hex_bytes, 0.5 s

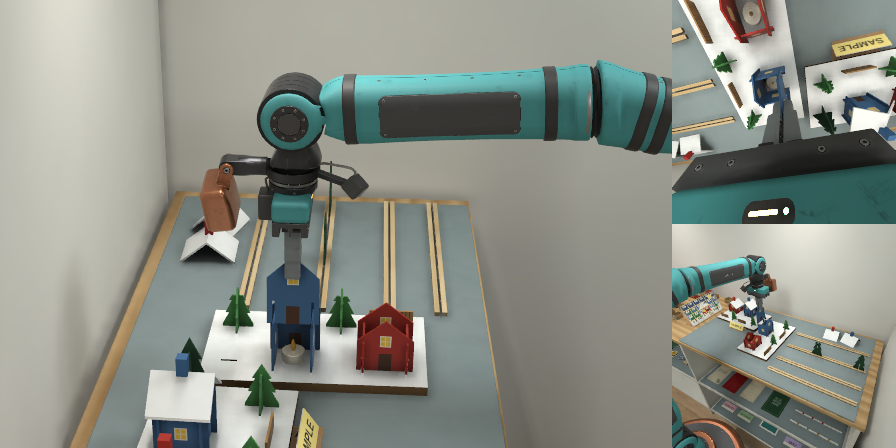R -45 709 1327, 0 100 0, -4 0 -100, 2. Base. Camera 893, 1 44 90, 100 -2 0

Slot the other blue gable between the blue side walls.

7FF804895800800800FF9800800800
